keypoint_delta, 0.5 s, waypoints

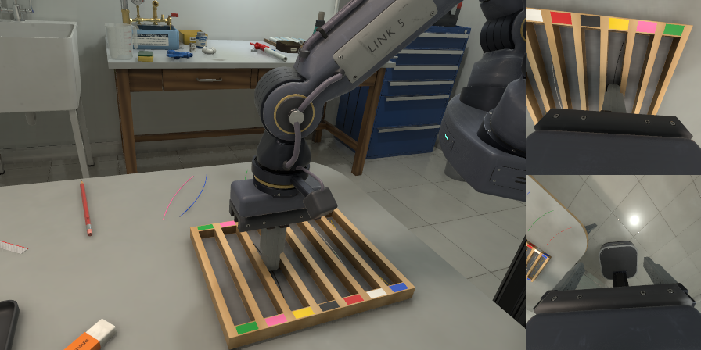R 188 84 882, 0 100 0, 33 0 95, 110. L 37 342 401, 0 100 0, -93 0 -36, 0. Camera 1162, 4 47 88, 100 -8 0

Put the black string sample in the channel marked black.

R501500500499500500499500500 L502499502490501495508501502
